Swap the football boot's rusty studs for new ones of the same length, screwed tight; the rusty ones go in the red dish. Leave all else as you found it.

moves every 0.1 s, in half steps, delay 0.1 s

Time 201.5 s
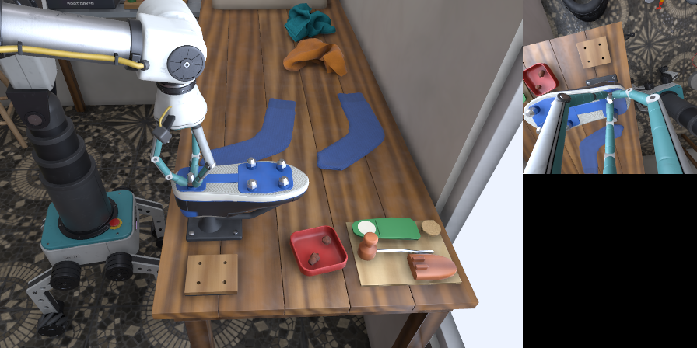C544 R468635385500600500431500572011t500489698i510506698m489507698e391537347

R497496503500642500500
R497496503500640500500
R499496504500640500500
R499496504500640500500
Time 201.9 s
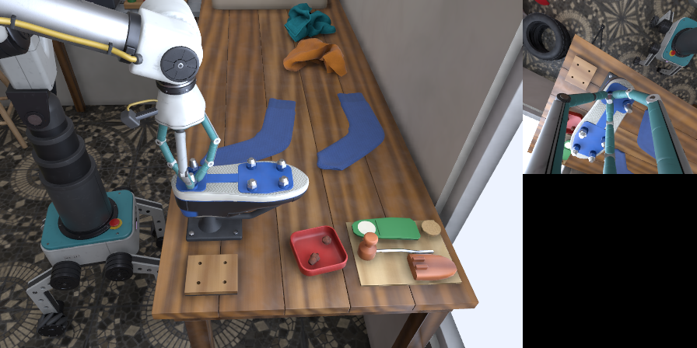C544 R468635385500600500516500599011t500489698i510506698m489506698e392523356

R499496504501634498500
R499496504501596498500
R499496502501552498500
R499496502
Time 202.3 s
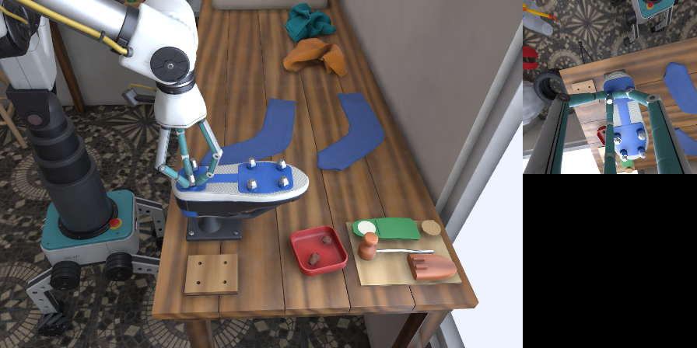C544 R468635385500600500568500573011t500488699i510506698m489506698e393516363

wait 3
R499494502
R499492502
hold
hold
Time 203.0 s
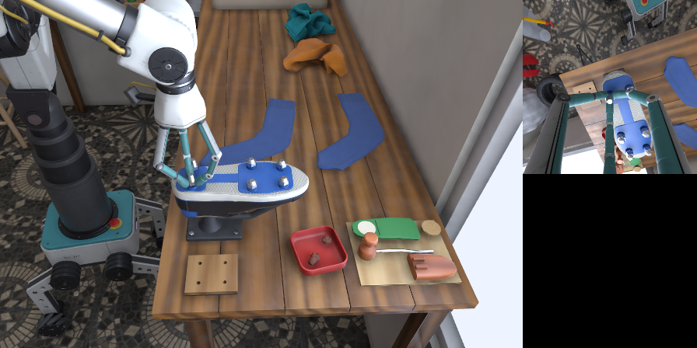C544 R468635385500600500572500570011t500488699i510506698m489506698e393515364

Rt500509497i488494495m512493495
R499492502500488500500t500500499i499500500m500500501
R499490502500452500500t500499500i501500500m499500500
R499488502500410500500t500499500i501501500m499501500
R498486501500378500500t500499500i501501499m499501499
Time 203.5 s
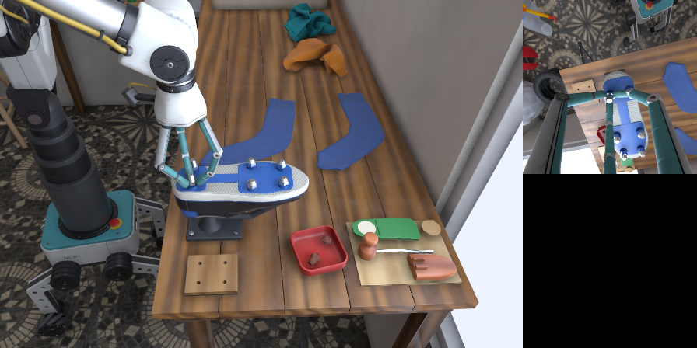C544 R468634385500600500561500580015t500486699i512507699m487507699e393516363

R498488501498366499500t500498500i502501500m498502500
R498492501498362499500t500494500i506503500m495503500
R497496503498362499500i506503501
R498498501500362500500t500496501m497502501
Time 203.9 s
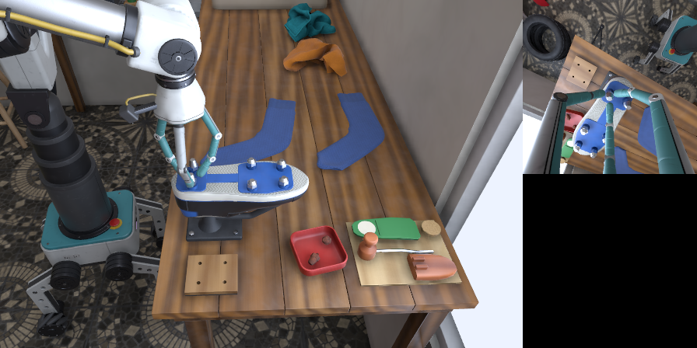C544 R468632385500600500488500599024t500481699i516509699m484509699e391525354

R498498501500360500500m498501501
R498498501500360500500t500499500i501501500
R497498503498360499500
R499498504498362499500
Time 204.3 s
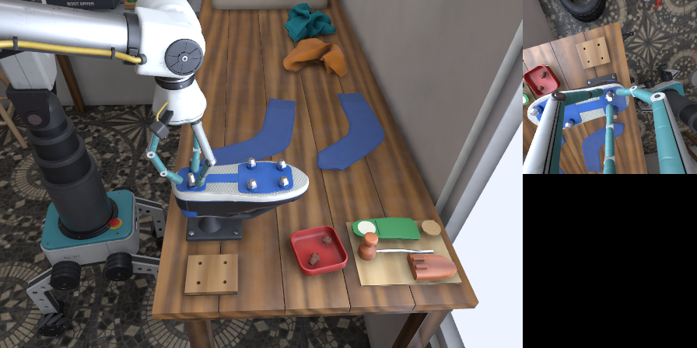C544 R468633385500600501419500559030t500479699i519510699m481510699e390536347

R497498503498362499500
R498496501500362500500
R498496501500360500500
R498496501500360500500
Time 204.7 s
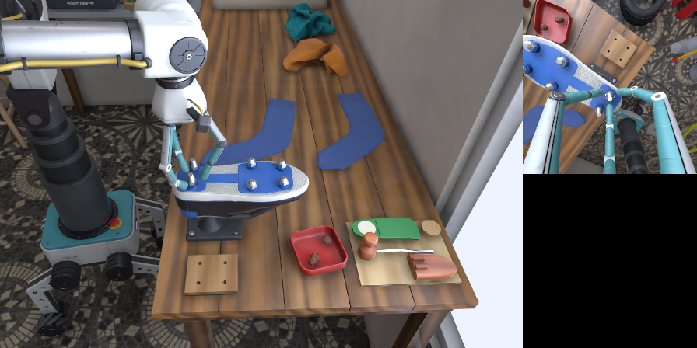C544 R468633385500600500402500482030t500479699i519511699m481510699e390546343

R499498502498360499500
R499498504500362500500
R499498504500362500500
R498498501500362500500
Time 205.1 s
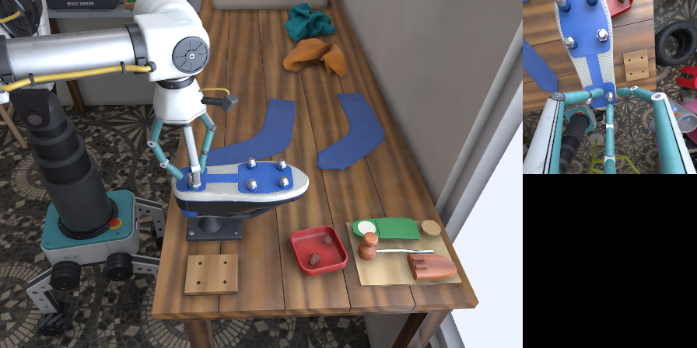C544 R468633385500600500446500416030t500479699i519511699m481510699e391554340

R498498501498360499500
R498496501498360499500
R497498503500360500500
R497500503500362500500
